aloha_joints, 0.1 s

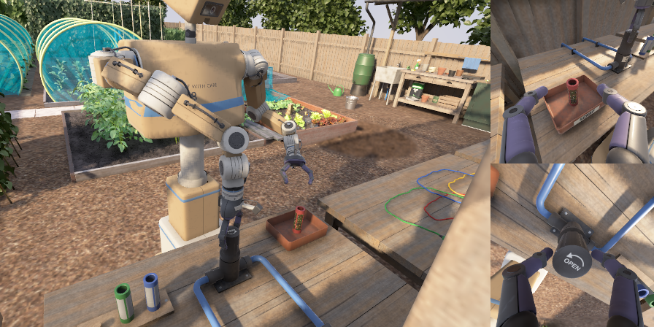R joints 89 -6 -130 60 -54 18 -137, 440 -99 162, 0 0 -100, 50 -87 0, 62, tips 0 -39 146, 0 39 147. L joints -31 26 19 104 -45 9 105, 329 305 180, 77 -54 -34, -58 -82 0, 80, tips 0 48 146, 0 -48 147. Torso joints 725. Base. Camera 973 -485 730, -70 56 -44, 60 80 6
[-0.545, 0.445, 0.335, 1.816, -0.779, 0.166, 1.831, 0.63, 0.000, 0.048, 0.146, 0.000, -0.048, 0.147, 1.562, -0.107, -2.266, 1.055, -0.938, 0.306, -2.398, 0.49, 0.000, -0.039, 0.146, 0.000, 0.039, 0.147, 0.725, 0.000, 0.000, 0.000]

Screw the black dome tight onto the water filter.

[-0.545, 0.445, 0.335, 1.816, -0.779, 0.165, 1.831, 0.64, 0.000, 0.048, 0.146, 0.000, -0.048, 0.147, 1.589, -0.119, -2.328, 1.082, -0.878, 0.340, -2.791, 0.49, 0.000, -0.039, 0.146, 0.000, 0.039, 0.147, 0.725, 0.000, 0.000, 0.000]
